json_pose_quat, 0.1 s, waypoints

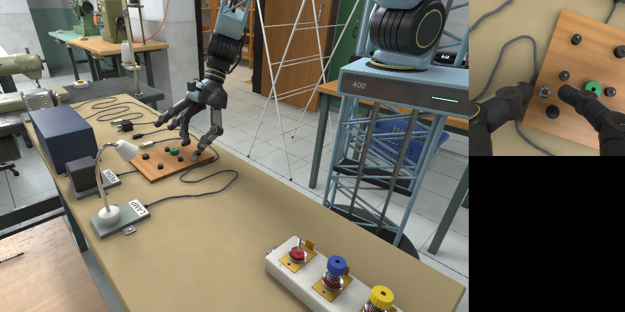R 513 -383 74, 50 0 -87, 9 -99 5, 29, tips 0 -28 175, 30 124 157, 0 24 178, -30 124 157. Camera 1019 171 438, -68 -55 -49, -63 78 0
{"arm": {"position": [0.513, -0.383, 0.074], "rotation": [0.012, 0.964, 0.052, 0.259], "gripper": 0.029, "thumb": [0.000, -0.028, 0.175], "index": [0.030, 0.124, 0.157], "middle": [0.000, 0.024, 0.178], "ring": [-0.030, 0.124, 0.157]}}

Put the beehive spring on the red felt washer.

{"arm": {"position": [0.513, -0.383, 0.054], "gripper": 0.026, "thumb": [0.000, -0.027, 0.175], "middle": [0.000, 0.022, 0.177], "ring": [-0.030, 0.125, 0.157]}}
